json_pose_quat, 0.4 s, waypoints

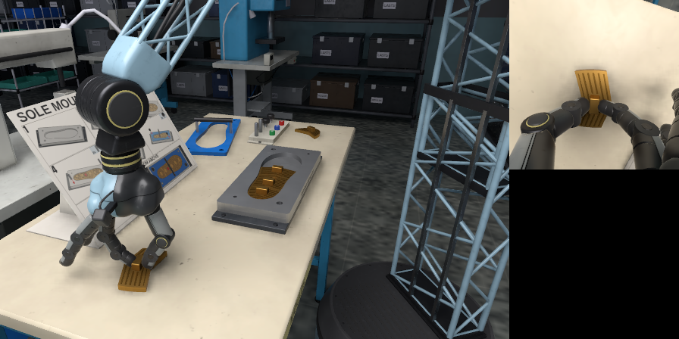R 836 251 33, 0 0 -100, 93 -38 0, 11, tips 0 -19 176, 30 116 164, 0 15 176, -30 116 164. Camera 773 834 454, -23 -88 -42, -97 26 0
{"arm": {"position": [0.836, 0.251, 0.033], "rotation": [0.001, -0.831, -0.557, 0.002], "gripper": 0.011, "thumb": [0.000, -0.019, 0.176], "index": [0.030, 0.116, 0.164], "middle": [0.000, 0.015, 0.176], "ring": [-0.030, 0.116, 0.164]}}

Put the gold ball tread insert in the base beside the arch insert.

{"arm": {"position": [0.834, 0.249, 0.050], "rotation": [0.002, -0.829, -0.559, 0.002], "gripper": 0.000, "thumb": [0.000, 0.012, 0.160], "index": [0.030, 0.104, 0.172], "middle": [0.000, -0.025, 0.153], "ring": [-0.030, 0.104, 0.172]}}
